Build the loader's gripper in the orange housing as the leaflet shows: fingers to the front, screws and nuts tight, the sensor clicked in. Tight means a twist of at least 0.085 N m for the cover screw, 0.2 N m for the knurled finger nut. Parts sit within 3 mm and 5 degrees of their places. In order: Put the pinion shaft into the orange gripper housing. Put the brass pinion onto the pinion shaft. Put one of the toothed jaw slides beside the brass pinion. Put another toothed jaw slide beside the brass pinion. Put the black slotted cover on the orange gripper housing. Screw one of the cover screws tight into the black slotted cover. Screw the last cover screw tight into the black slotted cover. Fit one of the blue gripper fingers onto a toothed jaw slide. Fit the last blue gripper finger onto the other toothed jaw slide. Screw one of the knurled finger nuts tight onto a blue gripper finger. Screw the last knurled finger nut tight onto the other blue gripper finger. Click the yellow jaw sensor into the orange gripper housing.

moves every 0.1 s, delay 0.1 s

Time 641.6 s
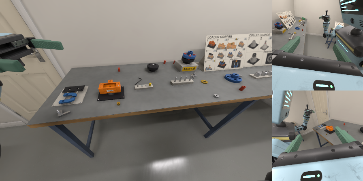C542 R585515283406507533534501594110e634586244 L447520303600507498498501400110e384581262 E495542

hold
R500497499 L500496499e496495497
R500490499e502489495 L500489499e492485494
R500484499501500500500e503483492 L500484499501500500500e491477492
R500486500e502484492 L500487500e492479492
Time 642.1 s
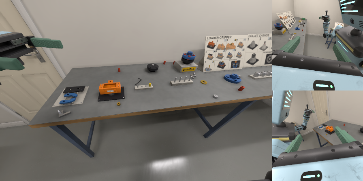C542 R584515283406507533533501594110e634587244 L447520304600507498498501400110e382580262 E495542

R500494501499500500500e501491494 L500495501499500500500e494488493
Re501497496 Le497496496
L500501501
R500500500
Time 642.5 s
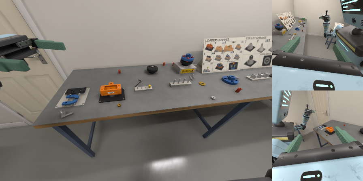C542 R584516285406507533533501594110e635586242 L447521306600507498498501400110e380578261 E495542

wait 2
B503497504
B510492513
B519485525
B527479535
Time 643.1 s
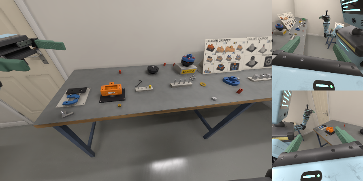C542 R584516285406507533534501594110e636586246 L447521306600506498498501400110e380578262 E495542

B534474544
B539470550
B542468554
B544468555
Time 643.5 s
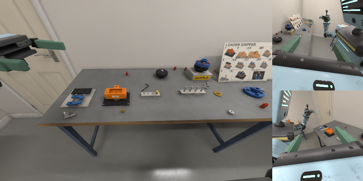C542 R584516285406508533534501594110e635586243 L447521306600507498498501400110e380578261 E495542

R500500501 B543469554
B540471551
B534474545
B528478537
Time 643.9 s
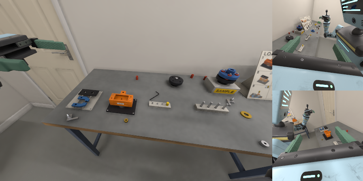C543 R584516285406508533533502594110e635586242 L447521306600507498498501400110e380578260 E495542

B521483527
B512490517
hold
hold
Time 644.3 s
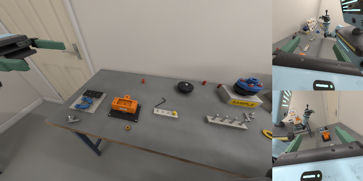C543 R584516285406507533533502594110e635586242 L447521306600507498498500400110e379578260 E495542

hold
hold
hold
hold
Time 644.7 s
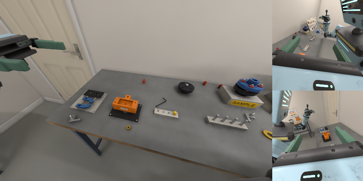C542 R584516285406507533534501594110e635586242 L447521306600507498498501400110e380578261 E495542

hold
hold
E491505
E474515
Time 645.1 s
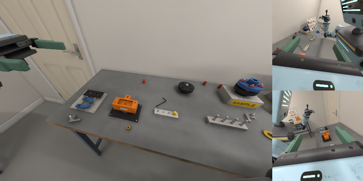C542 R584516285406507533533501594110e635586242 L447521306600507498498501400110e380578261 E495542

E461522
E464521
hold
hold
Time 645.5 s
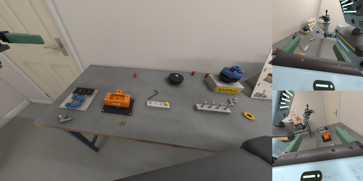C546 R577515296403507521522501598110e632584260 L438520299599507511511501401110e377576246 E488546

hold
hold
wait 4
R499500501
R497501503499500500500
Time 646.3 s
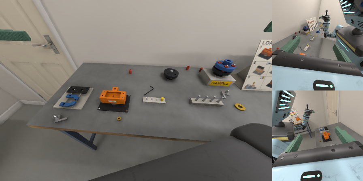C548 R574514299402507518518501598110e631584264 L436519297599507514514501401110e376576242 E486547

R495502505498500499500e498499505
R493503506497500499500e497499506
R491504508497499499500e497499507
R488505510496499498500e498498507
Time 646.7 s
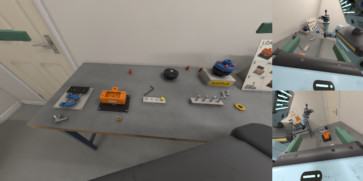C548 R571516301402510517518505598110e630584267 L436519297599507514514501401110e376576242 E486547

R486506511495500498500e497498509
R484507512495500497500e496498510
R483508513494500497500e495497511
R481508514494500497500e495496511
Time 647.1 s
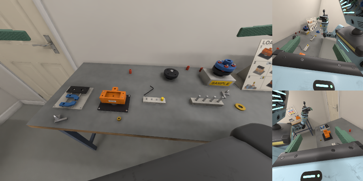C548 R565518306402515516518512598110e629582271 L436519297599507514514501401110e376576242 E486547

R478510514494500496500e494496513
R476511514494500495500e494495514
R475512514493500494500e494494514
R473514514493500494500e493493514
